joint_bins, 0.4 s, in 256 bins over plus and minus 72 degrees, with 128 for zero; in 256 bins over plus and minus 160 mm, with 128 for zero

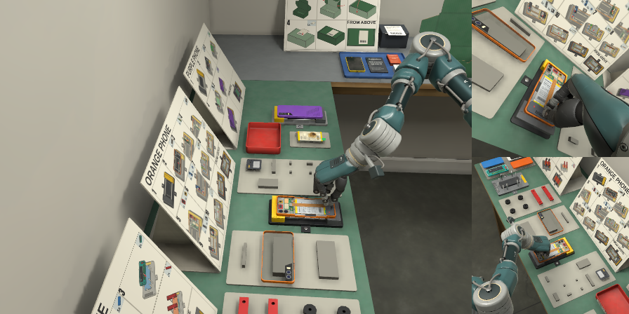R joints 117 49 -119 133 59 -62 80, 456 -81 43, 0 -1 -100, 97 22 0, 0, tips 14 40 125, 17 50 125, 6 43 72, -10 40 64, -21 39 58. Torso joints 557. Base. Camera 379 825 833, 27 -76 -59, -94 -33 -2

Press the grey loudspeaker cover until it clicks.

126 128 127 127 126 129 127 0 128 132 126 129 123 126 128 128 127 128 129 127 128 129 127 128 128 128 128
